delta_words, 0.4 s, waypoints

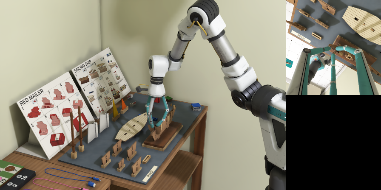R 61 981 1846, -4 99 -10, 41 11 91, 22, tips 0 -18 200, 15 8 199, -15 8 199. Base. Camera 1118, 0 41 91, 100 -1 0

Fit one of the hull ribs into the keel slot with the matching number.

R right 3 down 5 away 3 tipaway 0 open 1t500500500i500501501m500500500 B500500500
